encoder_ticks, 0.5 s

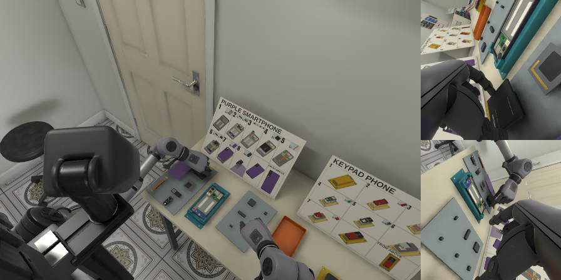R joints 15 25 116 -120 83 106, 482 -162 143, 57 3 -82, 8 99 9, 72, tips 15 -13 123, 26 105 125, 5 44 74, -11 40 66, -27 38 59. L joints 29 16 74 -123 76 80, 618 192 41, 51 -3 -86, -7 99 -8, 36, tips 14 -10 124, 23 -79 126, 5 -44 64, -12 -41 57, -28 -39 52. Torso joints 379. Base. Camera 131 -240 1021, 50 41 -76, 64 -77 1
2219,2328,3369,682,2990,3253,72,15,-13,123,26,105,125,5,44,74,-11,40,66,-27,38,59,2374,2231,2889,651,2914,2956,36,14,-10,124,23,-79,126,5,-44,64,-12,-41,57,-28,-39,52,379,0,0,2048

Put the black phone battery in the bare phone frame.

2219,2328,3369,682,2990,3253,71,16,-12,122,26,104,125,5,44,74,-12,40,65,-27,38,60,2225,2166,3184,556,2910,3064,21,16,-29,123,22,-62,123,5,-45,63,-12,-42,56,-27,-39,51,379,0,0,2048
